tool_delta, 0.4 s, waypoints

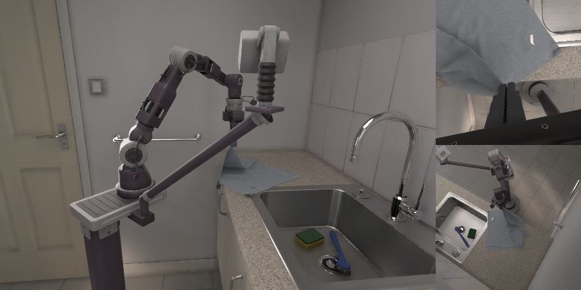R 71 270 997, 1 100 2, 26 1 -97, 1. Camera 1359, 0 27 96, 100 -2 0

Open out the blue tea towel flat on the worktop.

R515590585498498532499
